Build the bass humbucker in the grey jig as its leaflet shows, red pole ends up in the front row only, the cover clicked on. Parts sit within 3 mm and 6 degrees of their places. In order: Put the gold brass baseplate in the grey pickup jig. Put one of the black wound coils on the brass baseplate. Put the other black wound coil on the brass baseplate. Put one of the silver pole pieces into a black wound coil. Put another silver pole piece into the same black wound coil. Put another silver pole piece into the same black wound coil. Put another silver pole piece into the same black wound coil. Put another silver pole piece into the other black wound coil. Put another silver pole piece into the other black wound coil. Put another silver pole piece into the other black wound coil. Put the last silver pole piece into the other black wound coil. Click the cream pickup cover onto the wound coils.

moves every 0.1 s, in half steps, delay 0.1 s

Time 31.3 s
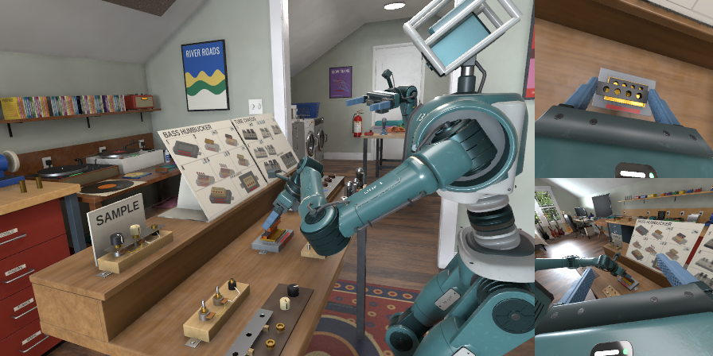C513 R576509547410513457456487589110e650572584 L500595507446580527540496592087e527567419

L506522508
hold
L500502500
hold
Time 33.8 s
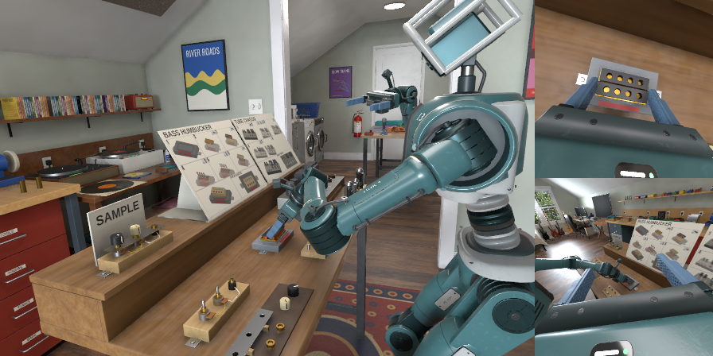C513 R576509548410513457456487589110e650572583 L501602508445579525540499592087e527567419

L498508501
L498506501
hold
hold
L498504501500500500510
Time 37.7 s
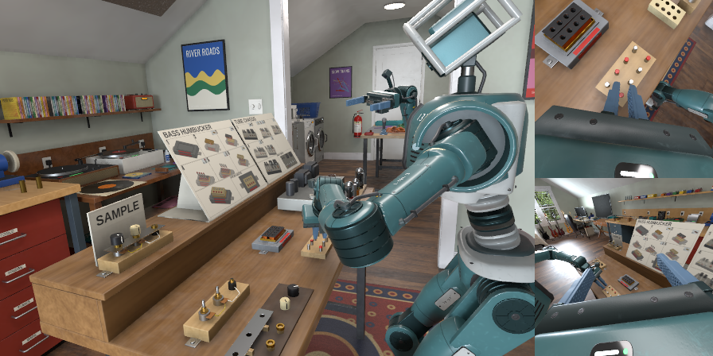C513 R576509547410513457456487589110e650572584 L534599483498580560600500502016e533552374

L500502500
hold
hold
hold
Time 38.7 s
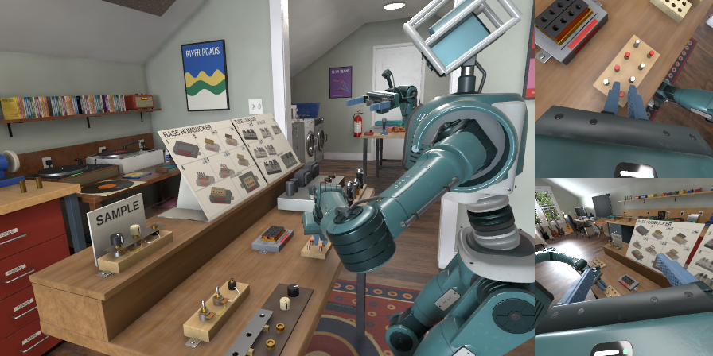C513 R576509547410513457456487589110e650572584 L534604483498580560600500503016e533554374

hold
L500500500
hold
L500500500500500500484
hold
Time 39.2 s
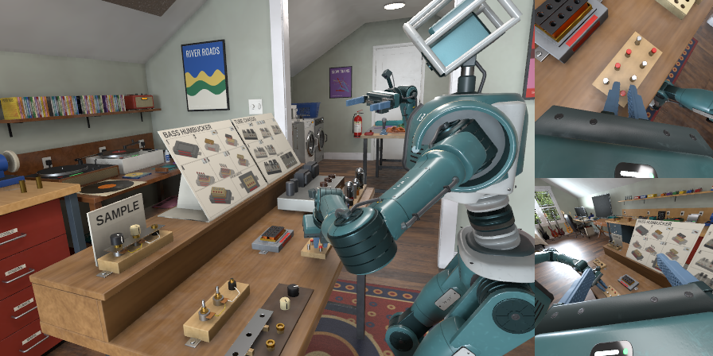C513 R576509547410513457456487589110e650572584 L534605483498580560600500503016e534554375

hold
hold
L500498500
L498482501
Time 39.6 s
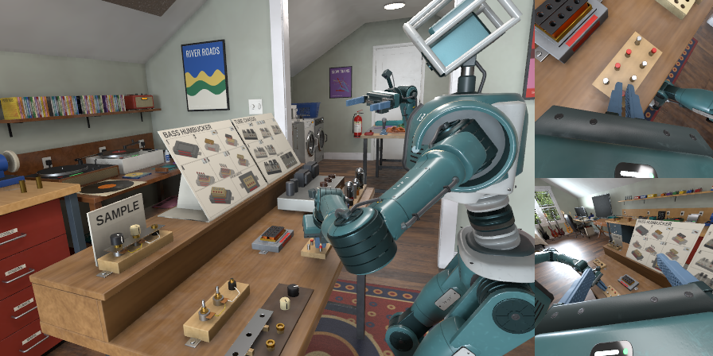C513 R576509547410513457456487589110e650572584 L534605483498580560600500503008e533554375

L491464504
L467452520
L444450535
L425462547e465482548
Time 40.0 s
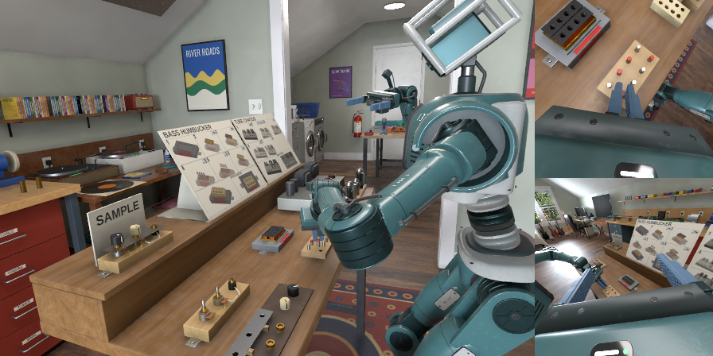C513 R576509547410513457456487589110e650572584 L529597485498580560600500503008e530551378

L412476553
L408484554
L412488553
L426498544
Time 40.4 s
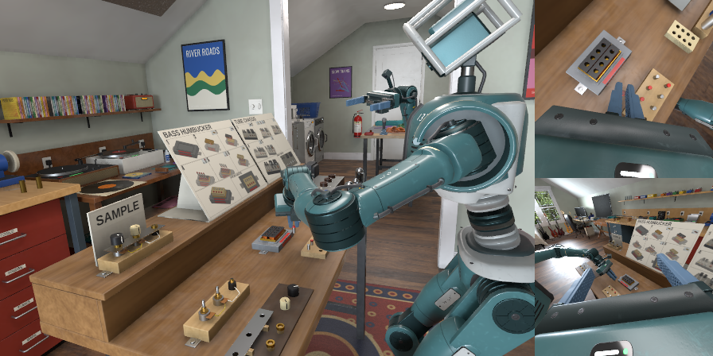C513 R576509547410513457456487589110e650572584 L511592497499580560600500502008e523550391

L441512534501500502500
L465522519
L484526508
L496518502
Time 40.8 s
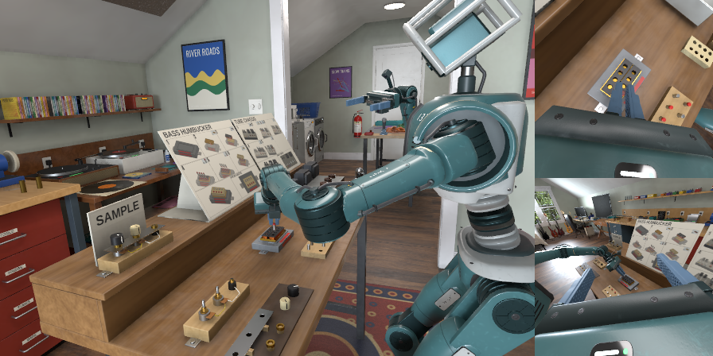C513 R576509547410513457456487589110e650572584 L501595503499580560600500502008e522551397

hold
hold
hold
hold
hold
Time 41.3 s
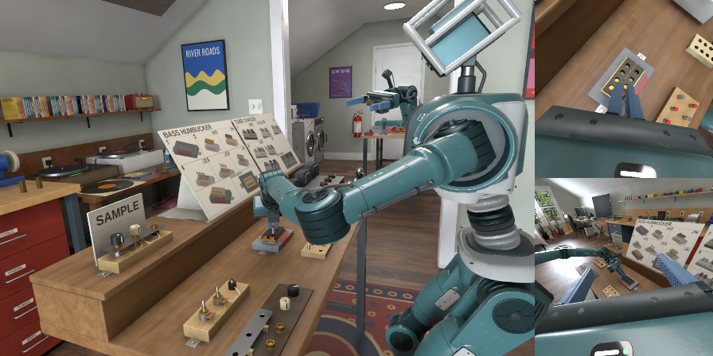C513 R576509547410513457456487589110e650572584 L500596503498580560600501502008e522552397

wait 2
L498504501
L498506501
L500510500
L500510500
L500510500
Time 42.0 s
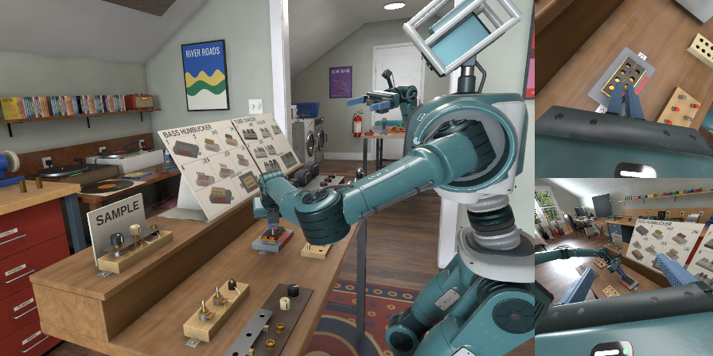C513 R576509547410513457456487589110e650572584 L500598503498580560600501502008e522553398

L500510500
L500512500
L498510501
L498510501
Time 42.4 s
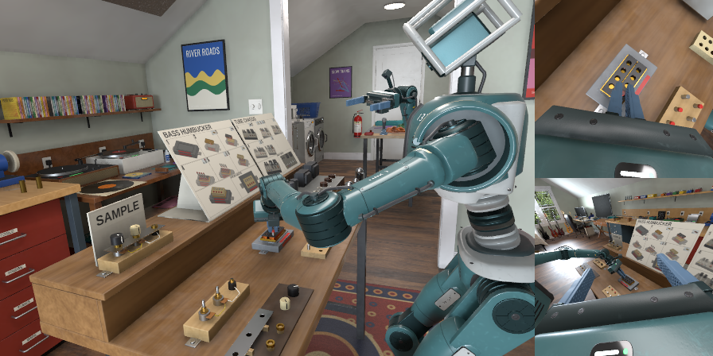C513 R576509547410513457456487589110e650572584 L500600503498580560600501502008e523554398

L499508498
hold
hold
hold
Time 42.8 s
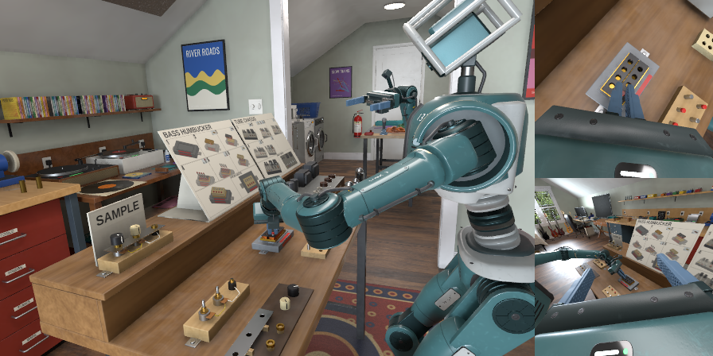C513 R576509547410513457456487589110e650572584 L500601503498580561600501502008e523554398

L500502500499500498510
L500502500499500498508
hold
hold
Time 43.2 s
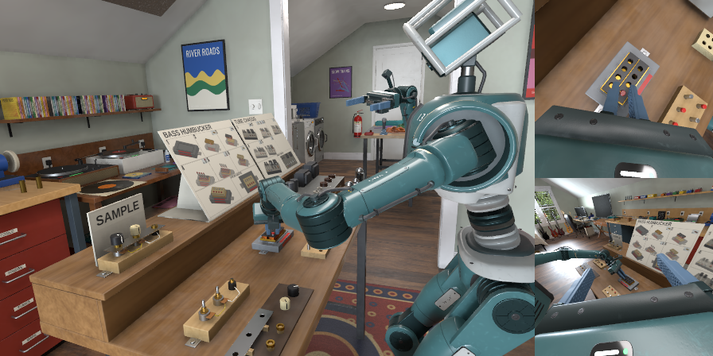C513 R576509547410513457456487589110e650572584 L500601503499580560600500502016e523554398

L502496499
L506480499
L514464496
L545466488
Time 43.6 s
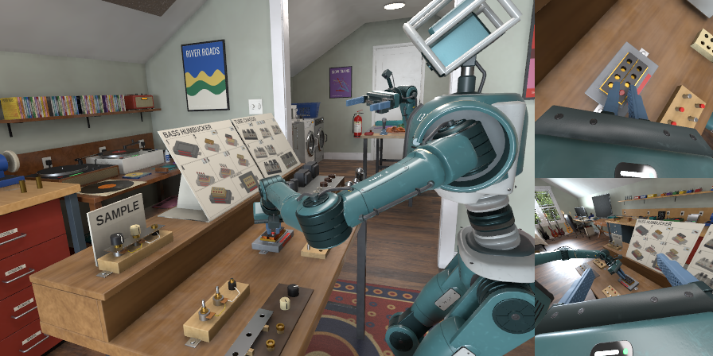C513 R576509547410513457456487589110e650572584 L501599503499580560600500502016e522552397

L579480476
L598498469
L600512468502500499500
L586530475
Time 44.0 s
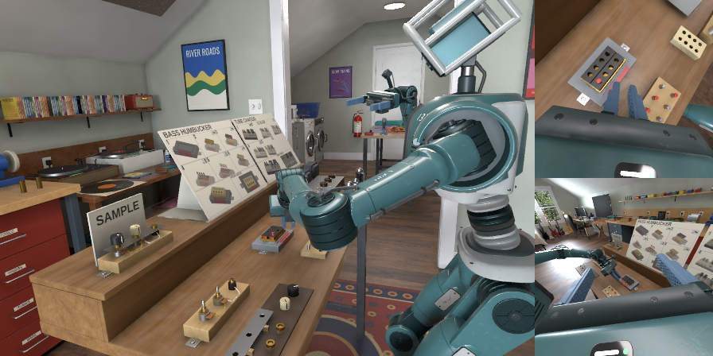C513 R576509547410513457456487589110e650572584 L517595498498580560600500502016e526553388

L562542482e517516479
L535542490
L514534496
L504520498
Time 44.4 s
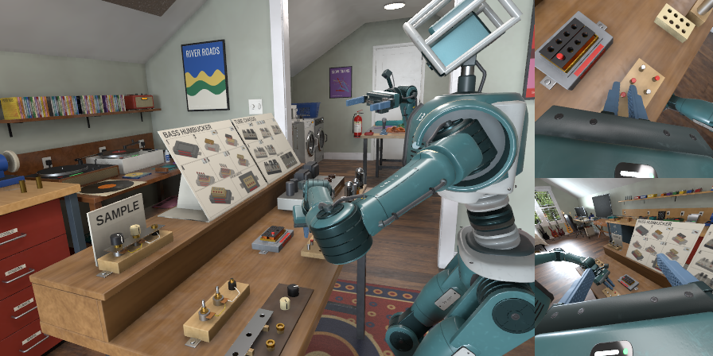C513 R576509547410513457456487589110e650572583 L529603494499579561600500503016e528556385

hold
hold
hold
hold
L500500500500500500484
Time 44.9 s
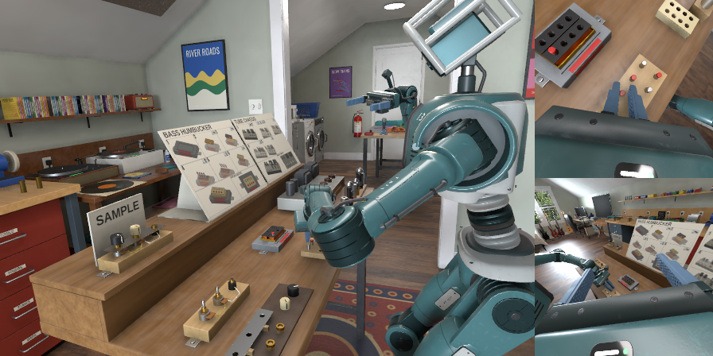C513 R576509547410513457456487589110e650572583 L529605494499579561600500502016e529557385

hold
hold
hold
L498490501
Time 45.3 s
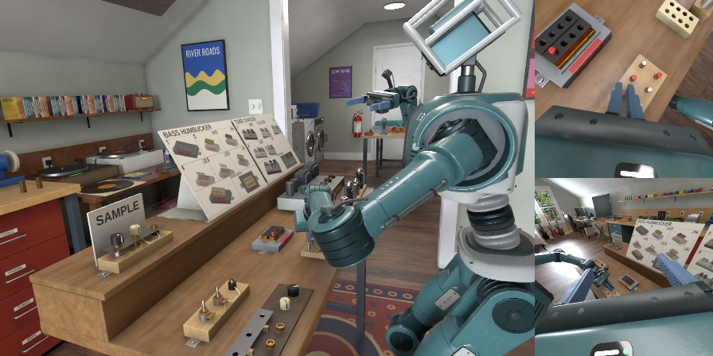C513 R576509547410513457456487589110e650572583 L529605494499579561600500502008e529557385

L495470503
L476454511
L449446524
L425452538
